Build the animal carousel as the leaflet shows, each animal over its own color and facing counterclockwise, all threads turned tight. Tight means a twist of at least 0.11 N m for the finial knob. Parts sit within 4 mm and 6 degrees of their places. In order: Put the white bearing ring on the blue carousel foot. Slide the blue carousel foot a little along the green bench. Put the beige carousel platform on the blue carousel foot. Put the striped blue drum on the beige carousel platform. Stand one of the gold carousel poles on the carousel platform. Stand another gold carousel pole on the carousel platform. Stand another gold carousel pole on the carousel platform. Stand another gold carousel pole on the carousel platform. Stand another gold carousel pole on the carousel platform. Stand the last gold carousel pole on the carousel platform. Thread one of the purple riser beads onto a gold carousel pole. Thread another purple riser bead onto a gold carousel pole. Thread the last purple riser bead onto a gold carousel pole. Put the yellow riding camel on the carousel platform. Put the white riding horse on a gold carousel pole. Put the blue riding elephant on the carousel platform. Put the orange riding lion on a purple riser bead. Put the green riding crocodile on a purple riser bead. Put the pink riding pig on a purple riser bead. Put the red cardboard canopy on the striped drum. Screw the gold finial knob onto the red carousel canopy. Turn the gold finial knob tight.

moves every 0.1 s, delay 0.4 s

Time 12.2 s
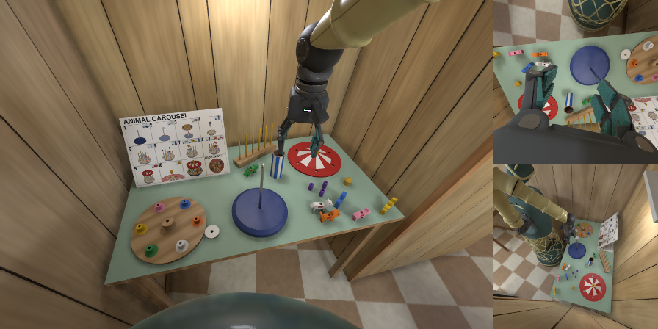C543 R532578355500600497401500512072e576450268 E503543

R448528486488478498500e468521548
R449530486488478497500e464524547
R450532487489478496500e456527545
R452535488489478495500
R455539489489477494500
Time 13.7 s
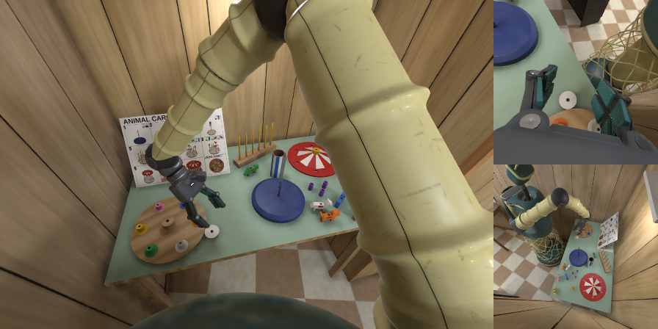C543 R470635338557576471455500411072e516499331 E503543

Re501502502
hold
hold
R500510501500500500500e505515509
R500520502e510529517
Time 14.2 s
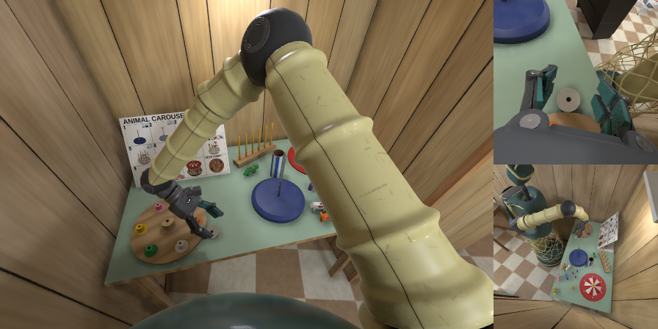C543 R469649338567571479471500404072e512519342 E503543

R501523501e512534519
R501519500e512530516
R500510499e508520510
R500503500
hold
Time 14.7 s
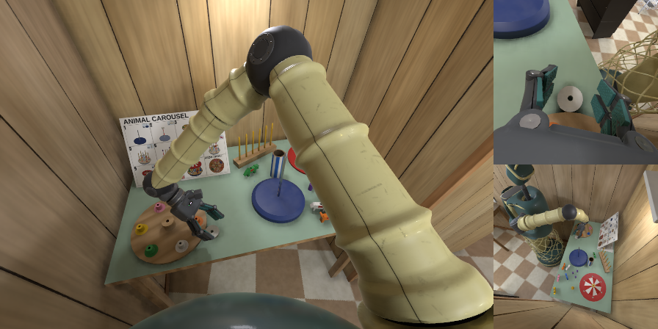C543 R469654338567571479470500404072e514524345 E503543

R500500499500500500460
R500500499500500500460
R500500500500500500460
R500500500500500500460
R500500500500500500490
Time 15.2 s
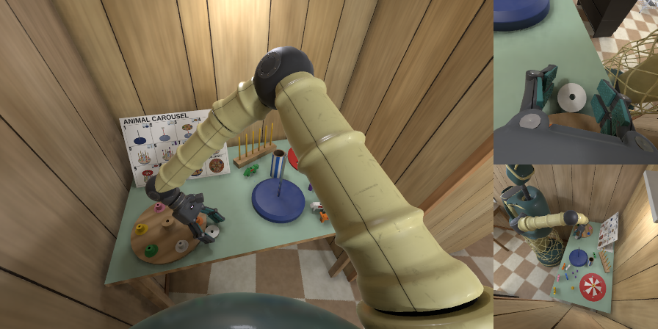C543 R470658338567571479471500404072e518533350 E503543

R500500500500500500490
R500500500500500500490
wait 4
R500490500e510500503
R500477500e514491501
R503461502e516477496
R505449503e518467492
R509444506e523464490
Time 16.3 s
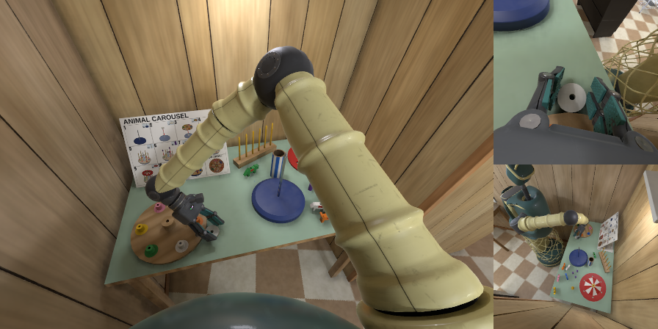C543 R470658338567571479471500404050e518533350 E503543

R514442511e527463489
R520443515e531465489
R524446518e533468488
R528451521e535472488
R532453523e537474488
